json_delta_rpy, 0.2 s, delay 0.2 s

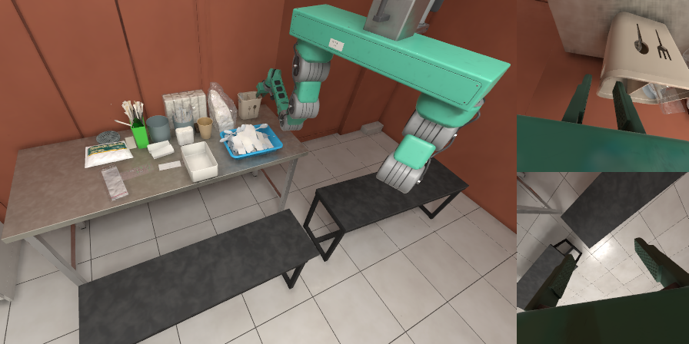R 444 -158 348, 7 7 -100, 73 -68 0, 104. L 260 757 148, 13 56 -82, -95 32 6, 36. Base. Camera -826 -334 988, 51 48 -71, 74 -66 9

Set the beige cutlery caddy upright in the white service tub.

{"left": {"position": {"x": 0.3, "y": 0.2, "z": -0.4}}}
